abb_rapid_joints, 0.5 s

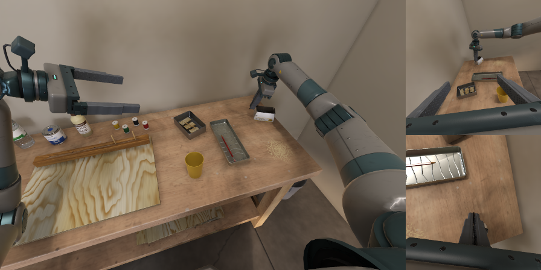R joints 62 43 -43 59 -116 87 -66, 770 -493 99, 23 12 -97, 92 -36 17, 5. L joints 50 24 -15 119 -100 88 -16, 600 60 381, 31 -84 -44, -95 -27 -14, 128. Torso joints 801. Camera 134 -25 647, 67 -20 -72, -29 -96 0
T_ROB_R: MoveAbsJ [62.2,43.2,-42.8,58.5,-115.9,87.1,-65.6], vmax, fine, tool0;
T_ROB_R: g_MoveTo 4.7;
T_ROB_L: MoveAbsJ [50.3,24.2,-14.9,119.1,-99.6,87.6,-15.6], vmax, fine, tool0;
T_ROB_L: g_MoveTo 128.0;
Set_torso [801.1];

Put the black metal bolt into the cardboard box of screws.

T_ROB_R: MoveAbsJ [63.0,44.2,-45.2,55.4,-128.1,82.9,-61.2], vmax, fine, tool0;
T_ROB_R: g_MoveTo 0.3;
T_ROB_L: MoveAbsJ [50.2,24.2,-14.9,119.1,-99.6,87.6,-15.7], vmax, fine, tool0;
Set_torso [802.0];
